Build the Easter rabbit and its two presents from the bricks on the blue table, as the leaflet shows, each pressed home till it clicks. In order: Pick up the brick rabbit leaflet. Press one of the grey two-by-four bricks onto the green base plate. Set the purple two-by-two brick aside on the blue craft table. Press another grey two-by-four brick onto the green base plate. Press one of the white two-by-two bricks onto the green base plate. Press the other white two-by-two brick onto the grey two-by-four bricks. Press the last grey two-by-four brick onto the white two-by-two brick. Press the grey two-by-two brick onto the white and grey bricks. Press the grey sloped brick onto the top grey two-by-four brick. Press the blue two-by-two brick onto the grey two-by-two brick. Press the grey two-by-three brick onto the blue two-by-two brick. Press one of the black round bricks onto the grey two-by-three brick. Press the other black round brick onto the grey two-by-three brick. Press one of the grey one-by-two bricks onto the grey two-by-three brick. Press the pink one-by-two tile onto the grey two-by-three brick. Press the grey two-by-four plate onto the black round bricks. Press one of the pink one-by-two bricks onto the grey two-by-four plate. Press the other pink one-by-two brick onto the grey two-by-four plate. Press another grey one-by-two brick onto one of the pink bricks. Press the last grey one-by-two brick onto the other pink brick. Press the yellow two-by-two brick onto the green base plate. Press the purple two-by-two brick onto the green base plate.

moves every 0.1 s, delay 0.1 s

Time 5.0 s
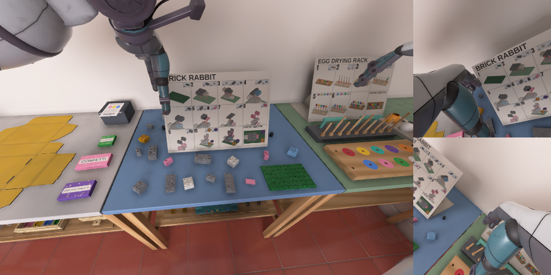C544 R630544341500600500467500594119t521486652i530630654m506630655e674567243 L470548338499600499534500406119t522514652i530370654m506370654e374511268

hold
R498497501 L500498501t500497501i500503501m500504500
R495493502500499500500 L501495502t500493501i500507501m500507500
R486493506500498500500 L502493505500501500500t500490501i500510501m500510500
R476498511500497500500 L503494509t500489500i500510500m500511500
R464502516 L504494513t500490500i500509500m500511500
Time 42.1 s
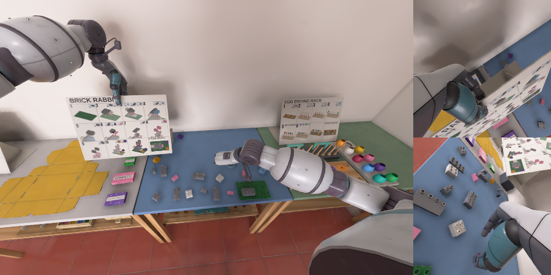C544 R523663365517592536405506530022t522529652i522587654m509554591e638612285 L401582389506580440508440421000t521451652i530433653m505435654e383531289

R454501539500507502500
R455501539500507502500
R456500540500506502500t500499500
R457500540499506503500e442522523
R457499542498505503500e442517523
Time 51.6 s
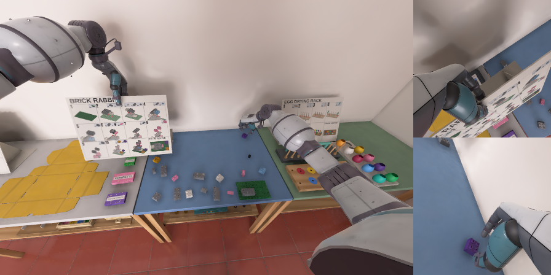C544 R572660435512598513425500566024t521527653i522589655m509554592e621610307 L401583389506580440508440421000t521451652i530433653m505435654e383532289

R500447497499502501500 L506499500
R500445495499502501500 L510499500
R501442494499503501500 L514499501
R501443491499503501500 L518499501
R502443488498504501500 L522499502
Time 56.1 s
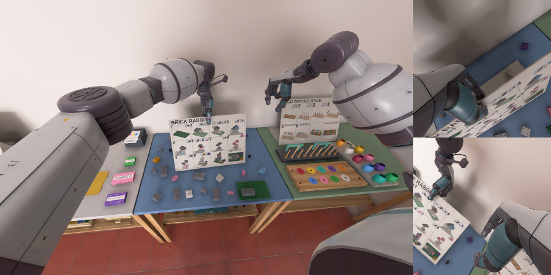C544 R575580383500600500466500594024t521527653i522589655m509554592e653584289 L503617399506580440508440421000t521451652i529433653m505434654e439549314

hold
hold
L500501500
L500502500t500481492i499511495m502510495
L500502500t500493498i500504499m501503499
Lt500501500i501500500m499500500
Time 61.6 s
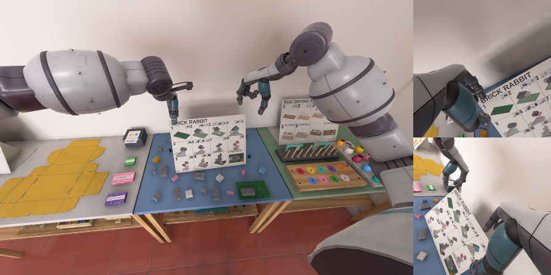C544 R541577371500600500428500569051t521509653i522607655m509554593e638589306 L458596377501600496521496402036t521470654i530414654m505413654e371529278

R455528484500484500500 L452493469500497500500e464497458
R457532484500485500500 L453494469500498500500e465498456
R458533485500486500500 L453492469500499500500e467498454
R460537485499486500500 L453493468500499500500e469500452
R463538486499487500500 L453492468500498500500e471500450
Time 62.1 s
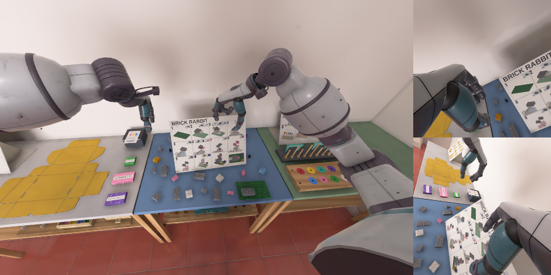C544 R519592362501600500412500548051t521509653i522607655m509554593e626600310 L435593360501600497524497403036t521470654i530414654m505413654e354528255

R464539487500488501500 L454491468e474500449
R467544488500489501500 L454493468500499500500e476502447
R469545489500490501500 L453490469e478502445
R473547490500491500500 L453490469500499500500e481503445
R475550490500491500500 L454493468500499500500e484505445
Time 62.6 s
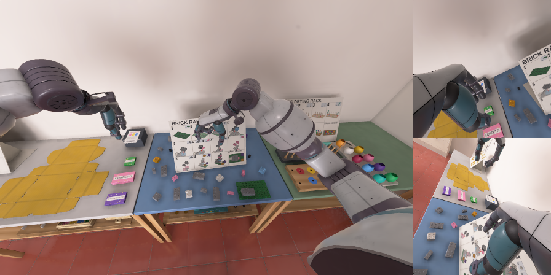C544 R502613356500600500404500530051t521509653i522607655m509554593e617612308 L412589344501600499526498403036t521470654i530414654m505413654e342529228

R479550493500492500500 L453492469e487506445
R483552494500493500500 L453492468501499500500e490505443
R486554495500494500500 L453493468501498500500
R489553496501494501500 L453492469
R492552497501495501500 L453494469500499501500
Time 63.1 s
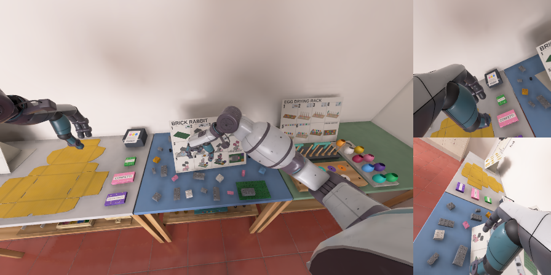C544 R493640353500600499401501517051t521509653i522607655m509554593e613622301 L388585328501600500528500404036t521470654i530414654m505413654e338533199

R494548498501495500500 L453495469499499501500
R496541499500496500500 L453495470499498501500
R498535499 L453495470500498500500
R500528500500499500500 L455496472500498500500
R500521500501499500500 L458496473500498500500
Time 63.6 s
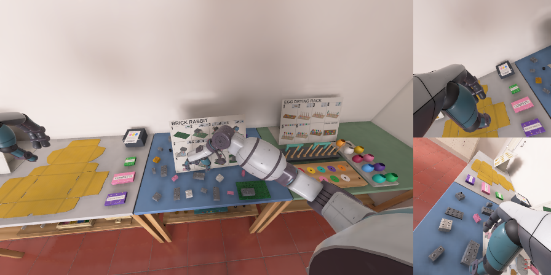C544 R491661352500600499401500511051t521509653i522607655m509554593e612627296 L365582312500600500530500405036t521470654i530414654m505413654e339538175

R500512500 L464496477499498501500
L470498481499498501500
L477498487
L483499490500498500500
L491499494
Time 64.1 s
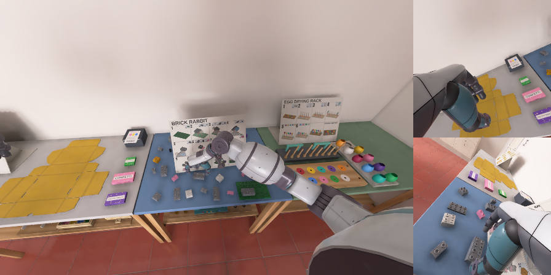C544 R491666352500600500400500510051t521509653i522607655m509554593e612628295 L350581302500600500533500406036t521470654i530414654m505413654e342540164

hold
hold
hold
hold
R501500501
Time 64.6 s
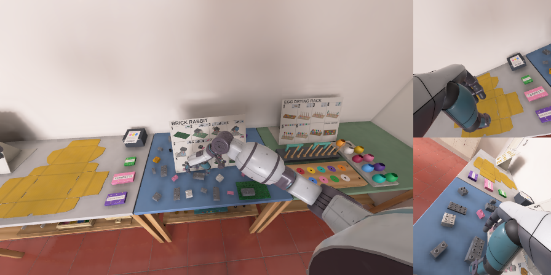C544 R491666352500600500400500510051t521509653i522607655m509554593e612628295 L348580301500600500534500406036t521470654i530414654m505413654e342541163

R502501502499500500500
R502503503
R501506503
R501510501
R500514500t500503500i500499500
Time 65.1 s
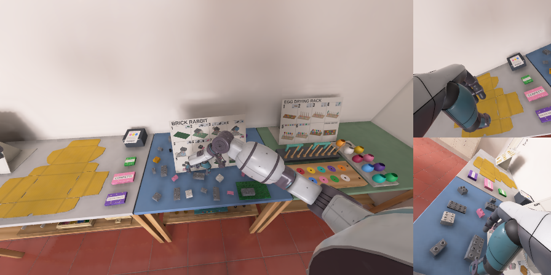C544 R492667353500600499400500510051t521509653i522607655m509554593e612628295 L348580301500600500534500406036t521470654i530414654m505413654e342541163

R500514500t500506500i500496500
R500511500t500509500i500492500
R500506500t501511500i500490500
Rt500510500i500489500
Rt500502500i500496500
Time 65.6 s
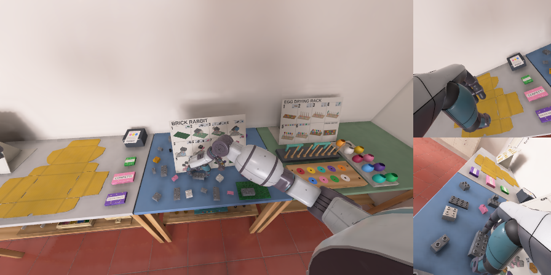C544 R492672353500600499400500510038t521518653i521599655m509554593e611629294 L348580301500600500534500406036t521470654i530414654m505413654e342541163

Rt501513498i502486498m500500497
R500501500t502524495i504475495m500499496
Rt502528495i504473495m500500496
Rt502531494i504470494m500500496
Rt502531494m500500496
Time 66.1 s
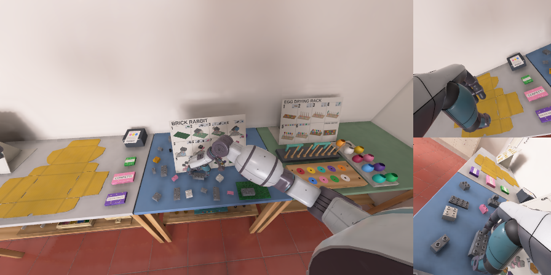C544 R492673353500600499400500510036t521519653i522596655m509554588e611629294 L348580301500600500534500406036t521470654i530414654m505413654e342541163

Rm500500496
R501496500m500500496
R503488499
R510483498499500501500m500500496
R521484496498500501500 L500500500
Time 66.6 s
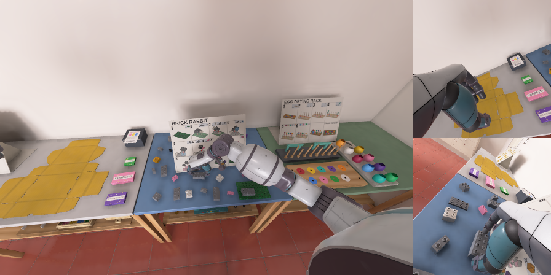C544 R493669352500600499400500510036t521519653i522596655m509554582e613628294 L348580301500600500534500406036t521470654i530414654m505413654e342541163

R534487495497500500500
R542489493496500500500t503531494m500502498
R548488492495500500500
R552488490495501500500
R554488489497500500500
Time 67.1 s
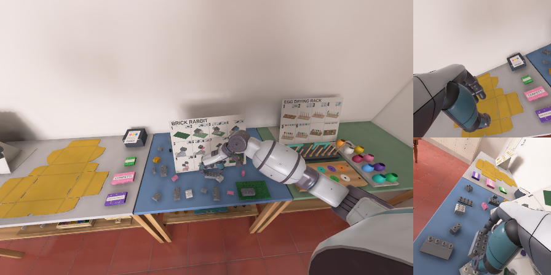C544 R514662349499600493401500510037t521519653i522596655m509556578e631617288 L348581301500600500534500406036t521470654i530414654m505413654e342541163

R554491487499498500500
R554494486501496500500e543464475
R554498486502494500500
R553501486503493499500
R550504488503492499500
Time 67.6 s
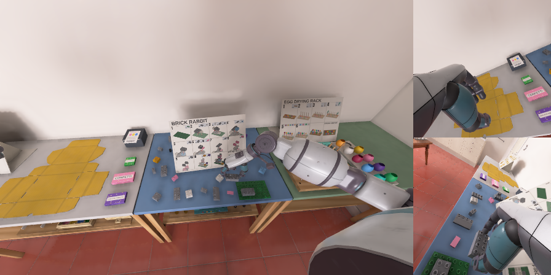C544 R541659342499600496400500503037t521519653i522596655m509556578e653598276 L348581301500600500534500406036t521470654i530414654m505413654e342541163

R544505490502493499500
R537505492502493500500
R528506495501494500500
R517509497501496500500
R508509498500498499500
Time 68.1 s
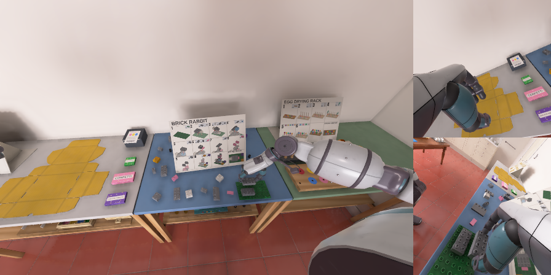C544 R558662339499600500400499492037t521519653i522596655m509556578e663583271 L348581301500600500534500406036t521470654i530414654m505413654e342541164

Rt504531494i503471494
hold
hold
R496497498
R492495497500501500500
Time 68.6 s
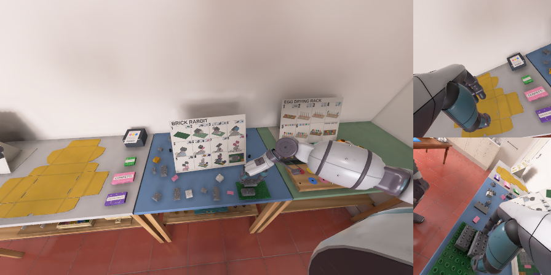C544 R558663339500600500400500492037t522519653i521596654m509556578e663583271 L348581301500600500534500406036t521470654i530414654m505413654e342541163

R490497497500502500500
R492501498
R495503499
hold
hold
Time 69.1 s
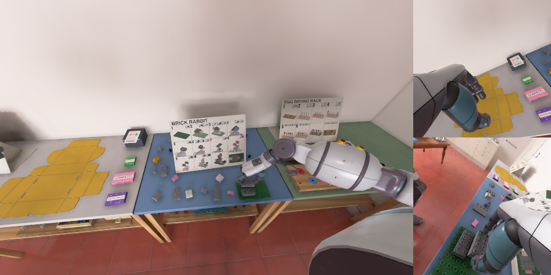C544 R555663338500600500400500493037t522519653i521596654m509556578e662585271 L348581301500600500534500406036t521470654i530414654m505413654e342541163

hold
R500503501501499500500
R500508503502498500500
R500512502
R501513501
R501510500
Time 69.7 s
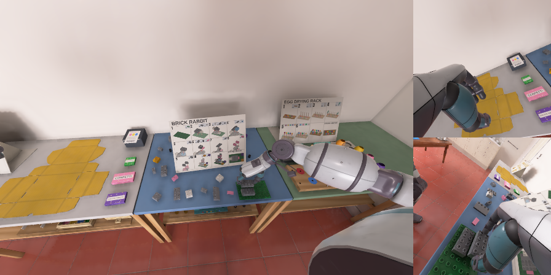C544 R555666338500600502400500492037t522519653i521596654m509556578e661588270 L348581301500600500534500406036t521470654i530414654m505413654e342541163

R500507499
R501504498t501531493
R502503497
R500501498
R497501498
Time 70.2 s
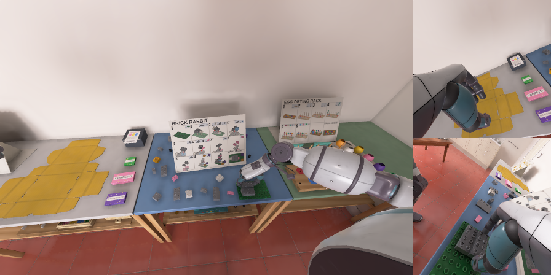C544 R555669338500600502400501492037t521519653i521597654m509556578e661589270 L348581301500600500534500406036t521470654i530414654m505413654e342541163

R498501499
R501502500
R501501500
R498501500
R498502500
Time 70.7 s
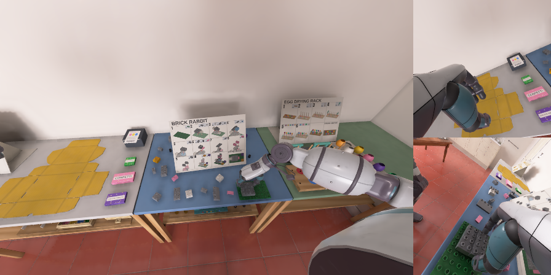C544 R555669337500600502400501492037t521520653i521597654m509556578e660589270 L348581301500600500534500406036t521470654i530414654m505413654e342541163

R500503500
R502504500
R502505500
hold
hold
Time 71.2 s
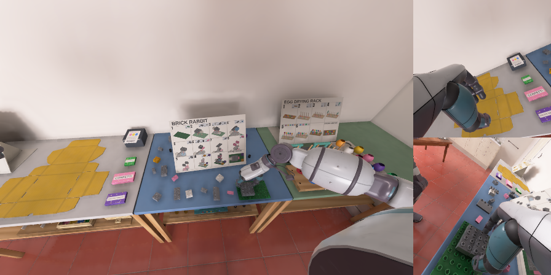C544 R555670338500600502400500492036t521520653i521597654m509556578e660590270 L348581301500600500534500406036t521470654i530414654m505413654e342541164

R501501499500500500500t501515498i502484498
R500498498t500499500i500499500
Ri500501500
R500497500
R500492500t500501500i500501500
R500486500t500499500
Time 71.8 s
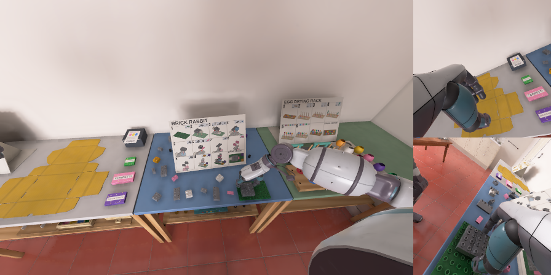C544 R555669337500600502400500492040t521517653i521599654m509556578e661588269 L348581301500600500534500406036t521470654i530414654m505413654e342541163

R504485500500500498500t500496500i500504500m500500501
R509486501500500495500t500492500i500507500m500499506
R517490502501500492500t500494500i500506500m500500507
R523494503501500490500t500497500i500501500m500500507
R522499502500500491500m500500507
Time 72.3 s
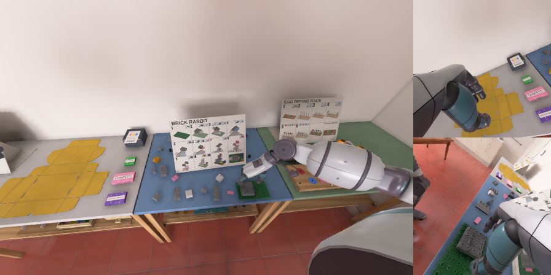C544 R560663338508600503401508492050t521511653i521606655m509555585e664579272 L348581301500600500534500406036t521470654i530414654m505413654e342541163

R515501501500500494500t500501500m500499506
R507505501500500497500m500499505
R503507501
R500511500500500499500
R500513500
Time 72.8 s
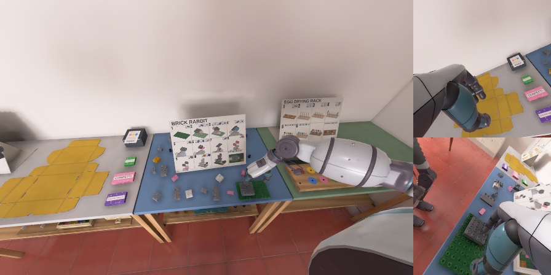C544 R565664338515599503402515492047t521511653i521604654m509554592e664578272 L348581301500600500534500406036t521470654i530414654m505413654e342541163

R500516499i501502500
R501519499
R502516500i501505501
hold
Ri500509501
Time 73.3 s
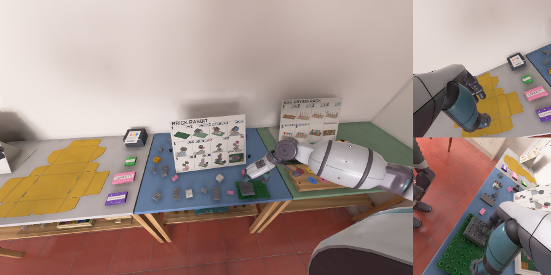C544 R564666339512599503401512492045t521511653i521599654m509554592e664580273 L348581301500600500534500406036t521470654i530414654m505413654e342541164

Ri500510501
Ri500511501
Ri500512501
Ri500513501
Ri501514501
Ri501515501
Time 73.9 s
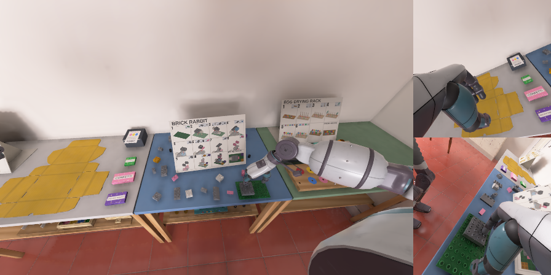C544 R564666339511599503401512492045t521511653i522599654m509554592e664579272 L348581301500600500534500406036t521470654i530414654m505413654e342541164

R502507499500500496500i500516500
R500491498500500499500i500517500
R497478498500502500500i500516499
R493469501501506501500i500500499
R487474503501510501500t501504500i500498500
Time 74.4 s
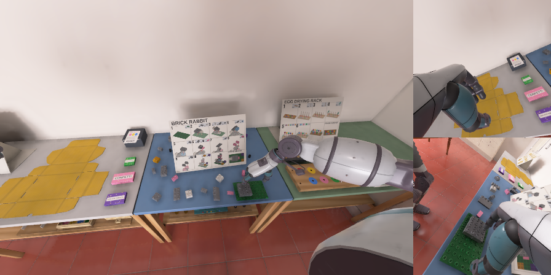C544 R563658338510599503401510495053t521511653i522615654m509554592e666571272 L348580301500600500534500406036t521470654i530414654m505413654e342540163

R477485505501514502500t501508500i500493500
R468495509501518502500t501511500i500491500
R462502512500519503500t500510500i500488500
R459504513500520503500t500502500i500489500
R459504512501520503500t500501500i500489500
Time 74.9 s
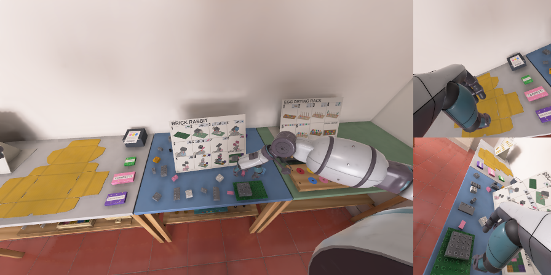C544 R548655343507600501403507525034t522523653i522601654m509554592e660587273 L348580301499600500534500406036t521470654i530414654m505413654e342541163

R459503511502520503500t500501500i500494500
R459502511501520504500i500495500
R460503511501519504500t500498500i499500500
R463505511501518503500t500505499i500493499m500500499
R469510508500516502500t499500500i500499500m500500501
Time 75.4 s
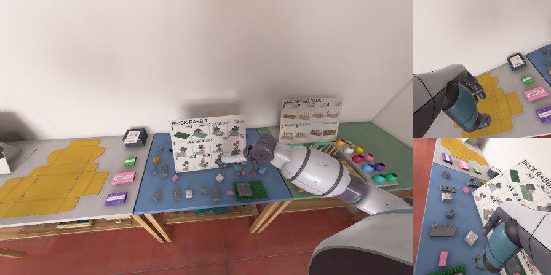C544 R528657348502600500417502555030t522523653i522593654m509554592e644612275 L348580301499600500534500406036t521470654i530414654m505413654e342541164

R477515506500514502500t500502500i500498500m500500501
R486519503501510501500t500509499i501491499m500500498
R494520501501506500500t500501500i500499500m499500500
R499516500t501506499i501494499m500500498
R501509500500501500500t500495501i499505501m500500501
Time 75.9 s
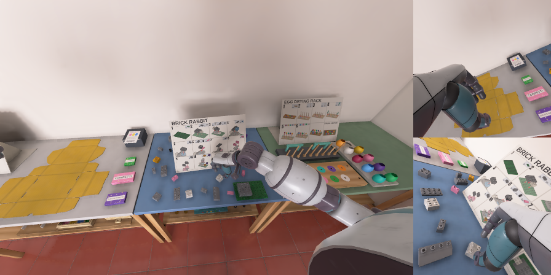C544 R521665350500600500426500568022t522529652i522587654m508554592e635623272 L348580301500600500534500406036t521470654i530414654m505413654e342541164

Rt500496501m500500501
hold
hold
R500503499
R501507499500500499500
R501512499
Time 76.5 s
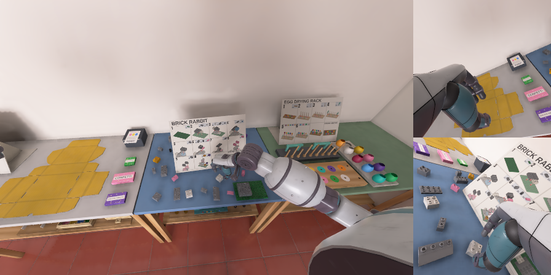C544 R521666350500600500427500568027t521525653i522591655m509554593e635624271 L348581301500600500534500406036t521470654i530414654m505413654e342541163

R501514500t500503500i500498500
R500514500t500507500i501494500
R500511500t500510500i501491500
R500506500t500511500i501489500
Rt500507500
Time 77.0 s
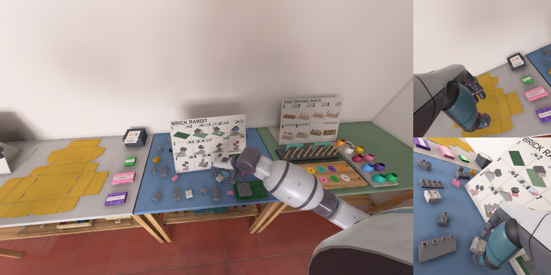C544 R521672350501600499427501568016t521533653i523584655m508554593e634625270 L348581301500600500534500406036t521470654i530414654m505413654e342541163

Rt500506498i501493498m500500499
R500501500t502516495i503484495m500500496
Rt502525491i504475491
Rt503525492m500500496
Rt503527491i504474491m500500496
